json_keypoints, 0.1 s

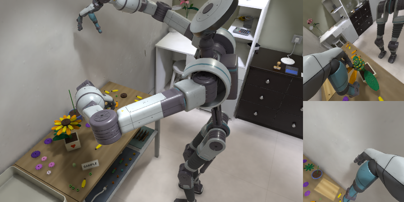R 805 -133 631, 0 0 -100, 100 0 0, 119, tips 21 -14 152, 30 130 154, 6 130 155. L 604 151 213, 4 10 -99, 41 91 11, 39, tips 22 -17 145, 22 -98 147, 9 -54 92. Base. Camera -27 1146 1271, 24 -73 -64, -95 -31 0
{"right": {"points": [805.1, -133.0, 750.8, 735.4, -133.0, 630.9, 874.4, -132.7, 630.7], "thumb": [21.3, -13.6, 151.9], "index": [29.9, 129.6, 153.6], "middle": [5.8, 130.3, 154.5]}, "left": {"points": [599.0, 139.1, 332.5, 616.0, 178.1, 216.5, 591.7, 124.5, 210.0], "thumb": [22.2, -16.6, 145.1], "index": [22.1, -97.9, 146.6], "middle": [8.7, -54.4, 92.4]}, "base": [0.0, 0.0, 0.000]}

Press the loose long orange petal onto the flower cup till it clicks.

{"right": {"points": [805.4, -133.5, 752.2, 735.9, -133.3, 632.2, 874.9, -133.1, 632.2], "thumb": [21.2, -13.5, 151.9], "index": [30.0, 129.5, 153.6]}, "left": {"points": [598.6, 136.7, 353.3, 617.3, 179.2, 238.2, 591.3, 122.0, 230.3], "thumb": [21.6, -16.9, 145.5], "index": [21.1, -106.9, 148.6], "middle": [8.7, -54.4, 92.5]}, "base": [0.1, -0.1, 0.000]}
